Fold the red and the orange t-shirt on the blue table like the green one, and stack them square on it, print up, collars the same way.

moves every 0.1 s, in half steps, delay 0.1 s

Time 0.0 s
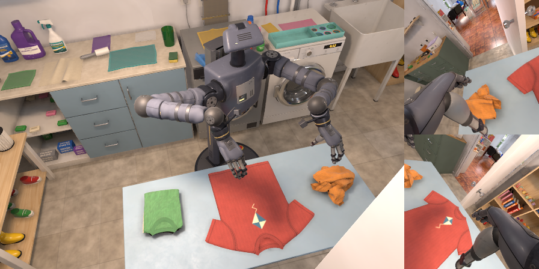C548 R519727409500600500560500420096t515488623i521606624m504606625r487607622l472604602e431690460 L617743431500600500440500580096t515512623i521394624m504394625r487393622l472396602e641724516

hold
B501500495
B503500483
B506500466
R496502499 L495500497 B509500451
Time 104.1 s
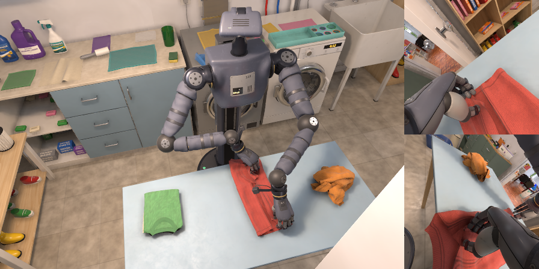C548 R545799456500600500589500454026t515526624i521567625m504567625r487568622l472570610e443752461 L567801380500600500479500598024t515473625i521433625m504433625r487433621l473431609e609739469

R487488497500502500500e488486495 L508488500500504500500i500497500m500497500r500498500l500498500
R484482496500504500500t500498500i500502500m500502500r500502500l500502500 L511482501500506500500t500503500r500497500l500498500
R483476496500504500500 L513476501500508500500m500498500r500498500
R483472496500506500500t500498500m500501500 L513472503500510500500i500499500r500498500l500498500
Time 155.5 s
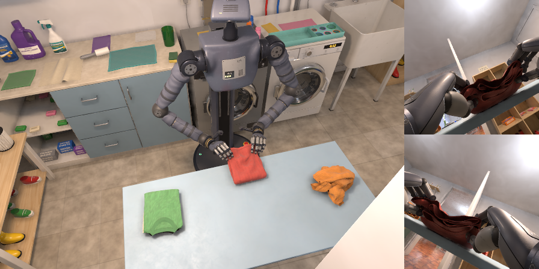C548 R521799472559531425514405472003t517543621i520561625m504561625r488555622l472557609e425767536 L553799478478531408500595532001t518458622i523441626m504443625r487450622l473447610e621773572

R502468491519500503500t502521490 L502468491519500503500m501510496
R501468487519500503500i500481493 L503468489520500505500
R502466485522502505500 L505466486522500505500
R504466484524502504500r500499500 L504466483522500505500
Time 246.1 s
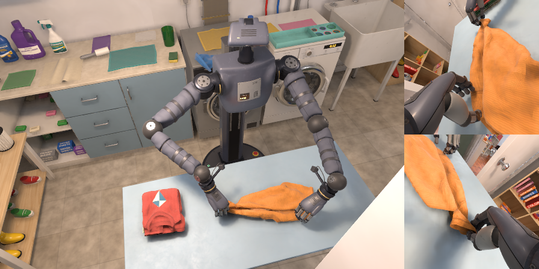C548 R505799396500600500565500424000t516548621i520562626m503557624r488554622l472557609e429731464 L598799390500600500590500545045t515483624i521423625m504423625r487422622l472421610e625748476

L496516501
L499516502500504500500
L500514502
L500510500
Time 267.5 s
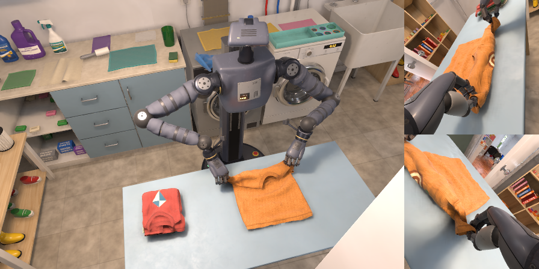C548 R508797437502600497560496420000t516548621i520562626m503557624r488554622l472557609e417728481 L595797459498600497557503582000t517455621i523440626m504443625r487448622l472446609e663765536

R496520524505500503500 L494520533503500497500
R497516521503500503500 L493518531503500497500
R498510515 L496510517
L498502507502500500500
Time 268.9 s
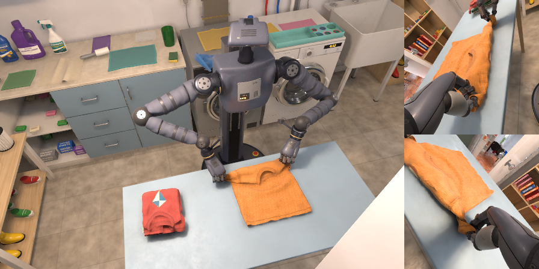C548 R504801442500600500560500420000t516548621i520562626m503557624r488554622l472557609e416727483 L591801465500600500557500582000t517455621i523441626m504444625r487448622l472446609e662767540

R485502500 L489500499
R487502499 L491502498
R491502498 L494502500
R492502500 L494500500
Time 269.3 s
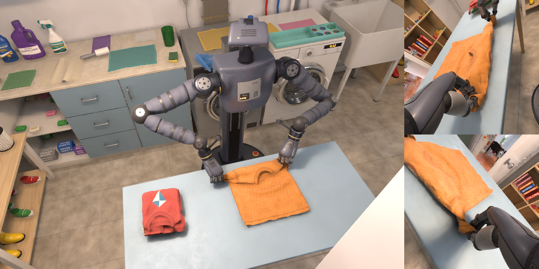C548 R501802441500600500560500420000t516548621i520562626m503557624r488554622l472557609e414725485 L589801465500600500557500582000t517455621i523441626m504444625r487448622l472446609e660769538

R494500501t502517491i501482494m501495498 L496500501t501482491i497516494m501507497
R496500501t502514494i501484495m501496499 Lt500487494i497514495m500506498
R496500501t501512494i500485495m501497499 Lt500489496i498513496m500505498
Rt499507497i499488496m500498499r500501500l500501500 L500500502t500494498i499510497m500504499r500498500l500499500
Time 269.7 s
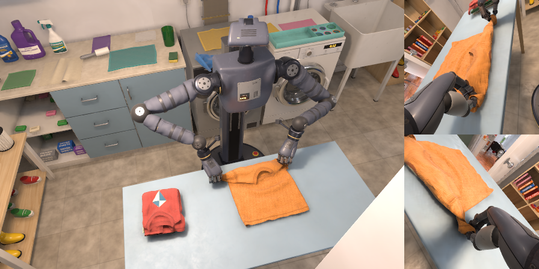C548 R500802442500600500560500420000t518547621i522561626m504557624r488554622l472557609e414725486 L588801465500600500557500582000t516455622i521440626m504444625r487448622l472446609e660769538

R498498500t498494501i499495498m500502500r500505500l500505500 Lt500504501i500503499m501499500r500493500l500494500
R498498500t498485503i499501499m500506501r500508500l500507500 L502500501t499513502i500497499m500494500r500490500l500493500
R498498500t498485503i499501500l500506500 L502500501t499511502i500498499m500496499r500493500l500494500
R498500500t498484502i500507501m500508501r500508500l500508500 Lt499515502i500492500m500491500r500491500l500493500
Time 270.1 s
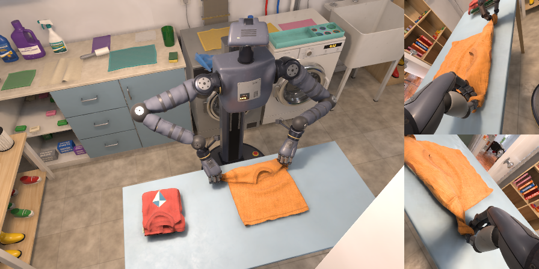C548 R499802442500600500560500420011t516535624i521561625m504562625r488561622l472563609e414724487 L588801466500600500557500582011t515465624i521440625m504440625r487440622l472439609e660769538

R498500500t499493501i500504501m500504501r500504500l500504500 L502498501t500506500i500496500m500496500r500496500l500494500
Rt500495500i500505500m500504500r500505500l500505500 Lt500505500i500495500m500495500r500494500l500493500
R500496500 L502498501m500497500l500495500
R500486500 L504488499500498500500
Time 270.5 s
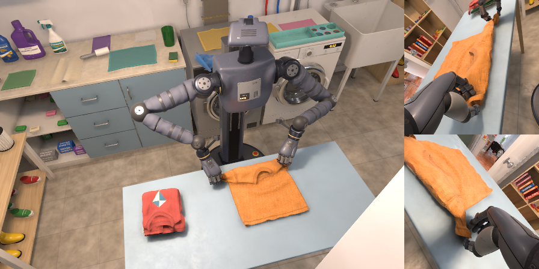C548 R499802442500600500560500420024t515527625i521566626m504566625r487567622l472569609e413724487 L589801466500600500557500582023t515472624i521434625m504434625r487434622l472432609e661768538

R501472498 L505474497500496500500
R502458493500502500500 L505458495500494500500
R504450491500504500500 L506450490500490500500
R505454488500504500500 L505456486500488500500
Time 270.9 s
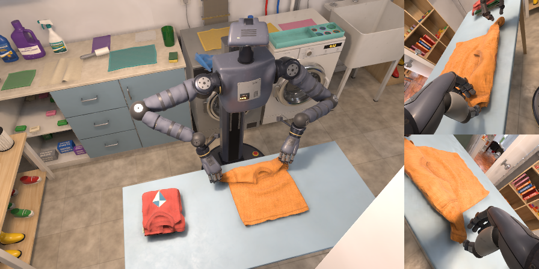C548 R499793441500600500559500419026t515526624i521568625m504567625r487568622l472570609e413722488 L590793464500600500553500585025t515473624i521433625m504432625r487432622l472430609e661767535

R503466489500504500500 L505466486500490500500
R502482493 L502482493500494500500
R501494498 L501494498
hold
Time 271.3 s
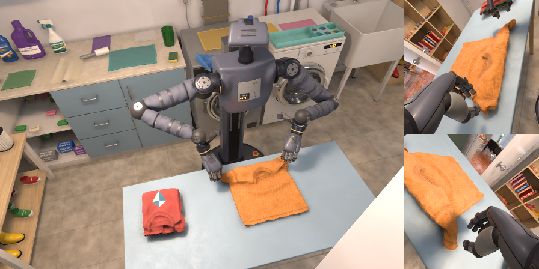C548 R500789439500600500557500418026t515526624i521568625m504567625r487568622l472570609e413721488 L591789463500600500549500587025t515473624i521433625m504432625r487432622l472430609e661767532

hold
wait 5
R522500472500502500500t500503500i500498500m500499500r500498500l500498500 L504500466500490500500t500497499r500502500l500502500
R543500444500504500500t501508498i500496499m500498499r500496500l500497500 L507500430500482500500t501492499i500502500m500501500r500504500l500503500
R552502429502506500500t500503500i500498500m500499500r500497500 L507502416500478500500t500498500i500499500m500499500
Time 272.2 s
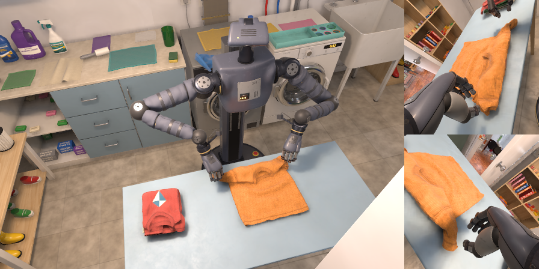C548 R502788437500600500557500418025t515527624i521567625m504567625r487568622l472569609e414723485 L591788460500600500547500588025t515473624i521433625m504432625r487432622l472431609e660767531

R549502432500506500500t500507498i500496499m500498499r500497500l500497500 L508502418500478500500t501493499i500503500m500502500r500503500l500503500
R547500441500504500500t500497500i500501500m500501500 L506500426500480500500t500501500m500503500
R544498445498504500500t500505499i500497499m500498500r500497500l500497500e546520445 L505498431500482500500t500499500i500504500m500504500r500502500l500503500
R541500444498506500500t500498502i500499501m500498501r500498500e543514450 L506500433500482500500t499501501i500503500m500504500r500502500
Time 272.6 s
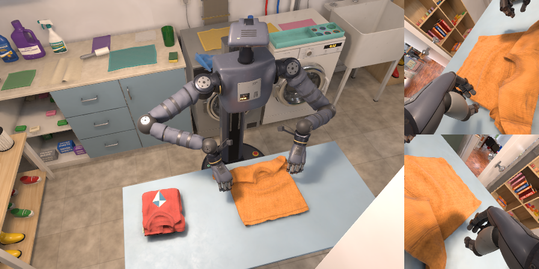C548 R513789423500600501554501416016t515533623i521563625m504565624r488564622l472566609e424730471 L593789443500600501532500595017t516466623i521435625m504434625r487436622l472434609e653770519

R540502445t500500502i500497501m500496501r500498500l501498500e544510454 L508500434498482499500t500497500m500501500r500503500l500502500
R538502447500504500500t500500501i500497501m500496500 L507500438498484499500t501487496i500506498m500503499r500502500
R537500451500504500500t500505498i500497499m500498499r500498500l500498500 L506500441500484500500t499500500i501500500m500500501r500502500l500502500
R534500454500504500500t500502500i500498500m500497500 L505500445500486500500t500497500i500502500m500502500
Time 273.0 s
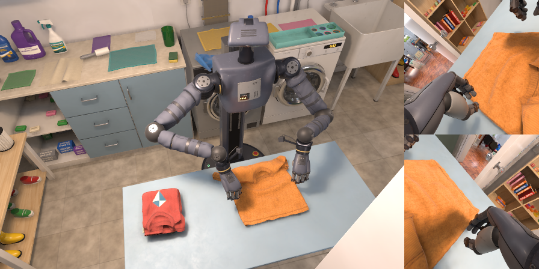C548 R521789411500600501551501414014t515532625i521561626m504562625r488561622l473563609e433733461 L594789428500600500520500598010t516463623i521440625m504437625r487439622l472437609e647770510

R530500457498504500500t500504499i500498499m500499500r500498500l500498500 L505502447498488500500t499505502i500499501m500502500r500501500l501502500
R529500460498504500500t500500501i500499501m500498501 L504502451498488500500t501500500m500502499r500501500
R527502462500504498500t500502499i500498499m500499499 L503502456500488500500t501493498i500504499m500503499l500501500
R524502465500504498500t500506498i500496499m500498499 L504500458500490498500t500501500i500499500m500499500r500501500
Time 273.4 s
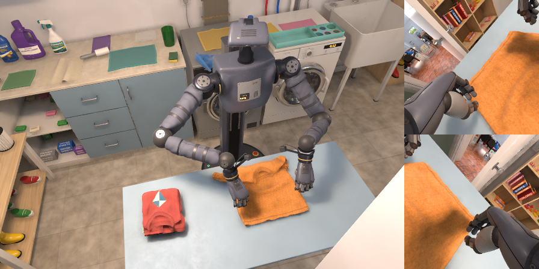C548 R528789401499600500548501412008t515536624i521559625m504560625r488559622l472561609e442735454 L595789417500600501510500600009t515464624i521440625m504440625r487441622l473439609e642769502

R520502466498504500500t500499500i500499500m500499500 L503502462498492499500t500496499i500502499m500501500
R519502468498504500500i500501501 L504502466498494500500t500491497i500505498m500502499
R518502473 L503502470500494500500t501487495i499507498m500504499
R514506476500502500500 L504506474
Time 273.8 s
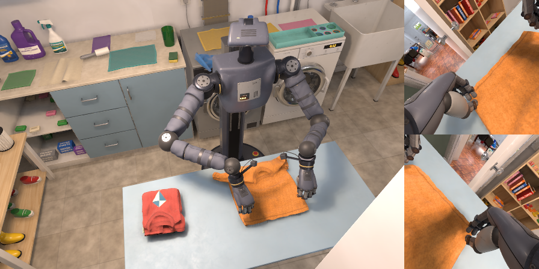C548 R533790394500600500546500411006t515537623i521557625m504558625r488559622l473561609e449737450 L596790408500600500504500600001t516458622i521443624m504441624r487441622l472439609e638767497

R513512476500504500500 L502512475500496500500t499510504i500498502m500500502
R511520477 L502520475t500508503i500497501m500497501
R511526479500502500500 L502526477498498500500t500505502i500499501m500499501
R510530481500502500500 L501530481498498500500t500504501
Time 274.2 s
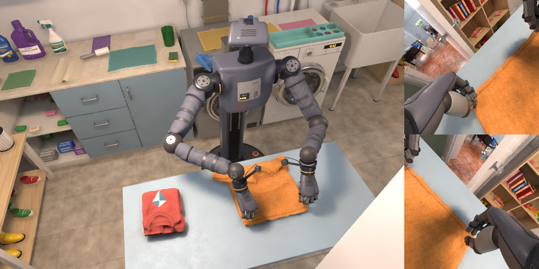C548 R536793388500600500544500410007t515536624i521558626m504558625r488559622l473561609e455739448 L597793402500600501501499600004t515461623i521442625m504442625r487442622l472439609e634767494

R508530483498504500500e517510496 L502532485500496500500
R505530488e514508497 L501530489
R502528493 L500526492
R501524498 L499524496
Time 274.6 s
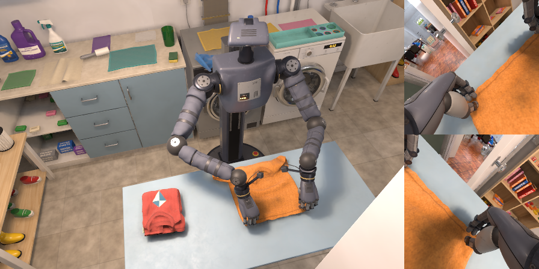C548 R538799385500600500542500409007t515536624i521558626m504558625r488559622l473561609e458741447 L597799399500600500499500600006t515464624i520443625m504442625r487442622l472439609e633768494

R500522500 L500520500
R500516500 L500518502
R500512500 L500512500
L500506500
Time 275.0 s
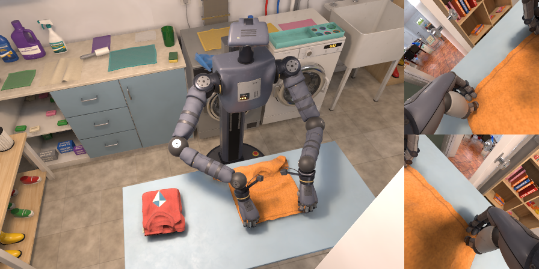C548 R538804384500600500542500409007t515535624i521557625m504558625r488559622l473561609e459743447 L597804398500600500499500600007t515464624i520443625m504442625r487442622l472439609e631769494

Li501499500
R500506498t500500501 L501504498
R501506498 L503504495t500501500
R502506493i501502500 L504504493
